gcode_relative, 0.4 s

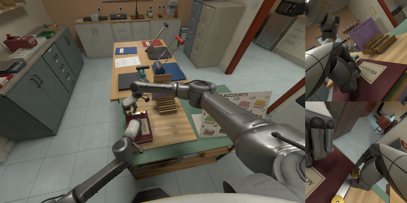R 635 54 942, 0 1 -100, -22 97 1, 20, tips 14 26 134, 16 77 136, 7 47 79, -11 43 71. L 534 -3 931, 52 -24 -82, -75 33 -57, 0, tips 22 -48 87, 19 -52 135, 7 -47 80, -11 -43 71. Base. Head -10 48. Camera 133 -13 1603, 66 -12 -74, -17 -98 0

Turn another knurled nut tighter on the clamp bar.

T1 G91 G1 X-0.4 Y1.0 Z-0.5 A0.1 B-0.1 C0.7 S19.1
T1 M100 (thumb) 0.6 3.3 -0.4
T1 M100 (index) -0.2 -1.7 -0.5
